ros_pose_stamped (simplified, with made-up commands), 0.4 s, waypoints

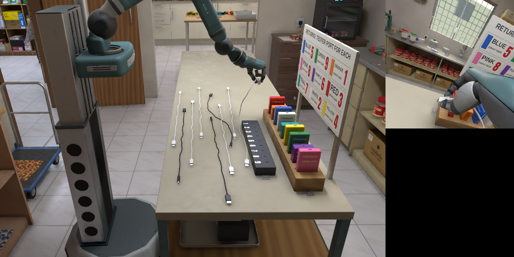R 704 47 181, 28 26 -92, 93 -31 19, 1, tips 16 34 124, 17 56 126, 7 45 63. Base. Camera 355 -1307 639, 3 89 -45, 100 -4 -1
pose: {position: {x: 0.7039, y: 0.0467, z: 0.1810}, orientation: {x: -0.787, y: -0.585, z: -0.195, w: 0.023}}
gripper: {position: 0.0013}
thumb: {thumb_x: 0.0157, thumb_y: 0.0344, thumb_z: 0.1244}
index: {index_x: 0.0174, index_y: 0.0564, index_z: 0.1257}
middle: {middle_x: 0.0065, middle_y: 0.0450, middle_z: 0.0629}
base: {forward: 0.0000, left: 0.0000, turn_left: 0.000}

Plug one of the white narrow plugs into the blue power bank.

pose: {position: {x: 0.7395, y: -0.0549, z: 0.1910}, orientation: {x: -0.759, y: -0.647, z: -0.068, w: -0.037}}
gripper: {position: 0.0003}
thumb: {thumb_x: 0.0167, thumb_y: 0.0504, thumb_z: 0.1194}
index: {index_x: 0.0186, index_y: 0.0414, index_z: 0.1196}
middle: {middle_x: 0.0065, middle_y: 0.0450, middle_z: 0.0633}
